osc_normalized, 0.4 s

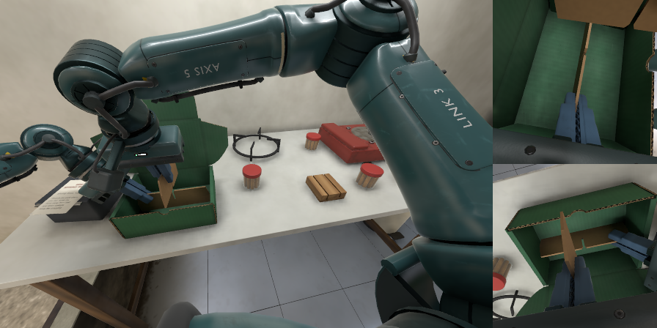R 424 45 147, 33 -5 -94, 13 99 0, 2. L 480 117 53, -9 -57 -82, -99 14 1, 2. Base. Head -19 36. Camera 112 -29 374, 77 -27 -58, -33 -94 0

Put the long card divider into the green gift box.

[0.091, 0.092, -0.064, -0.024, -0.163, -0.008, 1.00, 0.000, 0.000, 0.000, 0.000, 0.000, 0.000, 0.99, 0.000, 0.000, 0.000, 0.000, 0.000]
